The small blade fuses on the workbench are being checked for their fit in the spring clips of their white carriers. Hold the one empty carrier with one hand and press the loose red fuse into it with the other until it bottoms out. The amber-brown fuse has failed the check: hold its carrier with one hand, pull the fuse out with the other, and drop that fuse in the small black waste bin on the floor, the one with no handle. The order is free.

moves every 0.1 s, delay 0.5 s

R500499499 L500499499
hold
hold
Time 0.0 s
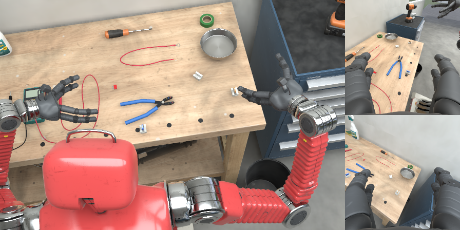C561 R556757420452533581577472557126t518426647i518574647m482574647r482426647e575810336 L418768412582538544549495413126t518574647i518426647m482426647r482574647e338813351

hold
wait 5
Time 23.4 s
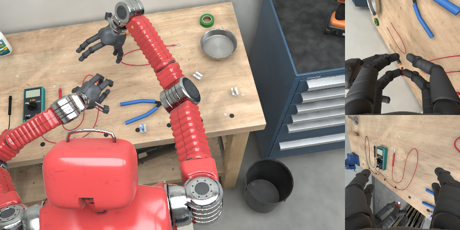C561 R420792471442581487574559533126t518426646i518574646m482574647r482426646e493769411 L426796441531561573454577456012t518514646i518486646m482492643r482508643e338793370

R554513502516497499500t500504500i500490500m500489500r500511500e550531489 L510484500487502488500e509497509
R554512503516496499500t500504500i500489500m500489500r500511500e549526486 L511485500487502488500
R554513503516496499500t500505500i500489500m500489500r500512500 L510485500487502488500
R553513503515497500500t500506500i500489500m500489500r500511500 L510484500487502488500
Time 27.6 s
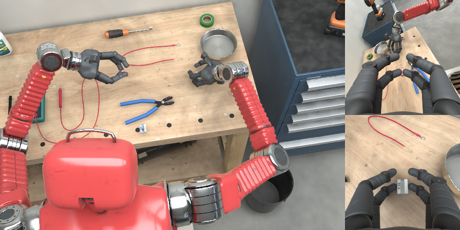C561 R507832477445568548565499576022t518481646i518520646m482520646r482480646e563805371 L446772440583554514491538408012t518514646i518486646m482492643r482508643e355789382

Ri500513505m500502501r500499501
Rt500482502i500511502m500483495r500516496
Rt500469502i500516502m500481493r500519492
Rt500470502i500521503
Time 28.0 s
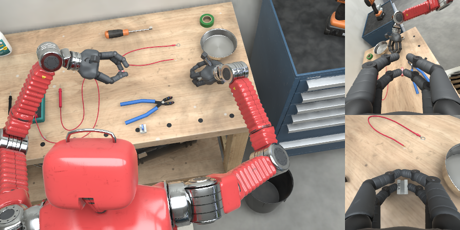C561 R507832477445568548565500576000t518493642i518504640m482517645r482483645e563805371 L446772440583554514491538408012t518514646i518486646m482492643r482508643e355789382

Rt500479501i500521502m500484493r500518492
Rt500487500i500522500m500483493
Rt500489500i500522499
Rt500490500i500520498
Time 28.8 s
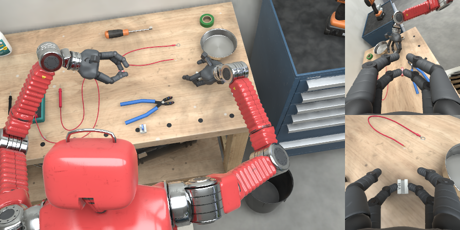C561 R507832477445568548565500576074t518449649i518539649m482518646r482483646e563805371 L446772440583554514491538408012t518514646i518486646m482492643r482508643e355789382

hold
hold
R500493499 L502498499
R500487499 L504498499499501501500
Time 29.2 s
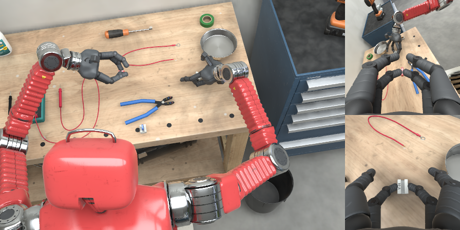C561 R507832477445568548565500576112t518435648i518563647m482518646r482483646e563805371 L446772440583554514491538408012t518514646i518486646m482492643r482508643e355789382

R501480500 L506498499
R500476499 L508498499499502501500
R497468496501499500500 L512498499499502501500
R491461492502497500500 L515497499498503502500
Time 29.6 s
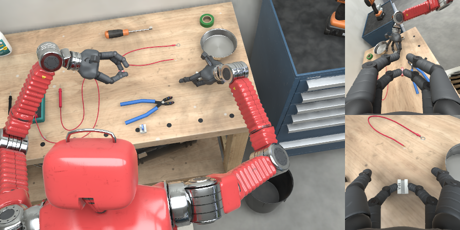C561 R507832477445568548565500576123t518428647i518567647m482518646r482483646e563805371 L446772440583554514491538408012t518514646i518486646m482492643r482508643e355789382

R483461485504493499500 L516498499498503502500e515495508
R474465479506490499500 L517500499498503502500e516496508
R467472473507488498500 L517503500499502502500
R464476471508487498500 L516505500499502502500
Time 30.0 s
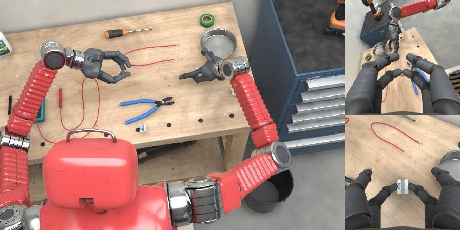C561 R507824477445568548565499576123t518428647i518567647m482518646r482483646e564803372 L448772440582556511488536408012t518514646i518486646m482492643r482508643e357788383

R465479471508486498500 L515507501
R463479470508486499500e495503503 L514509501
R464480470508486499500e492504504 L512511502
R463480470509486498500 L511511502500500500500
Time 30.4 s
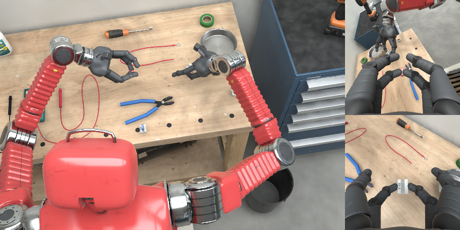C561 R499810470441566546557493582123t518428647i518568647m482518646r482483646e566799373 L455772440581558506483533407012t518514646i518486646m482492643r482508643e363786386

R465480472508487498500 L511512502
R469483474507488498500 L511512502
R475485479506490499500 L510511501
R481489484504493500500 L508509501
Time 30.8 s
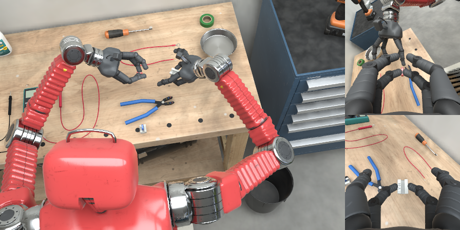C561 R485802460436564543542483589123t518428647i518568647m482518646r482483646e566799374 L461776440580560505482532407012t518514646i518486646m482492643r482508643e367786388

R490493491502496500500 L506507501
L505505501
L504503500
L503502499
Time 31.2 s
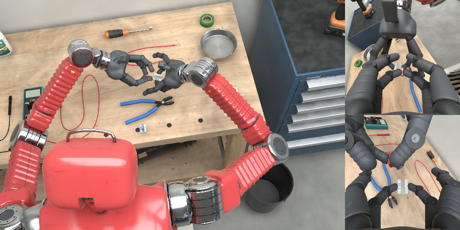C561 R469794448430561537523470593123t518428647i518568647m482518646r482483646e562799377 L466782442580560504481532407012t518514646i518486646m482492643r482508643e370788387

hold
hold
hold
L500500500500501501500
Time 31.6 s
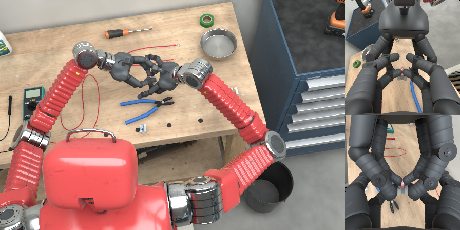C561 R465792445428560535518467593123t518428647i518568647m482518646r482483646e561799379 L468785442580560504481532407012t518514646i518486646m482492643r482508643e372789387

L500502501
L501503501501501501500
L501504501
L500503501
L500502501
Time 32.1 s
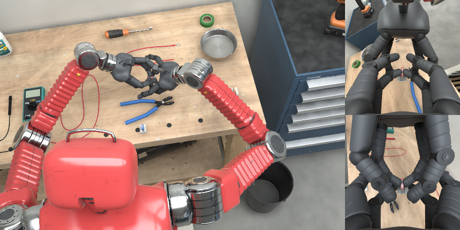C561 R465792445428560535518468593123t518428647i518568647m482518646r482483646e561799379 L469786442580560504481532407012t518514646i518486646m482492643r482508643e372790387

L500501500
L500501500
L500502500
hold
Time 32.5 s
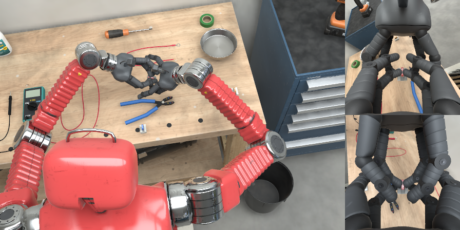C561 R465792445428560535518468593123t518428647i518568647m482518646r482483646e561799379 L469788443579561504480532408012t518514646i518486646m482492643r482508643e373789387

L500501500
L500501500
L500502500
hold
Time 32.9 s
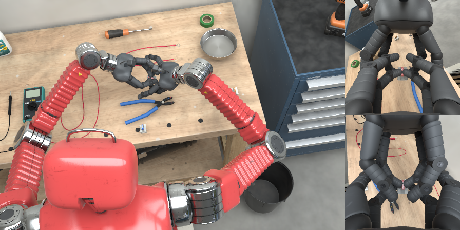C561 R465792445428560535518468593123t518428647i518568647m482518646r482483646e561799379 L469789444579561504480532408012t518514646i518486646m482492643r482508643e373790387

L500501500
hold
hold
L500500499
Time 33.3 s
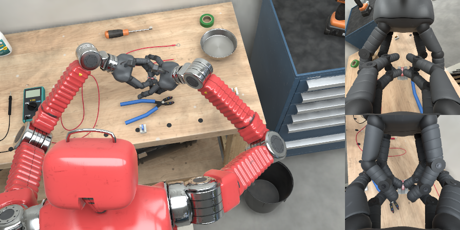C561 R465792446428560535518468593123t518428647i518568647m482518646r482483646e561799379 L469790444580560504480533408012t518514646i518486646m482492643r482508643e373790387

L500499499
L500498499
L500497498
hold
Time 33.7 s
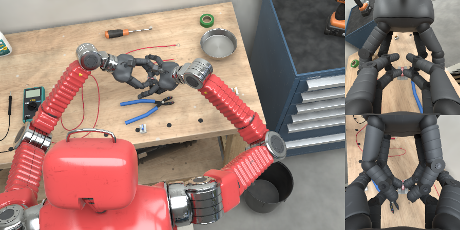C561 R465793446428560535518468593123t518428647i518568647m482518646r482483646e560799379 L469790444580560504480533408012t518514646i518486646m482492643r482508643e373790387

L500497499
hold
L501498499
hold
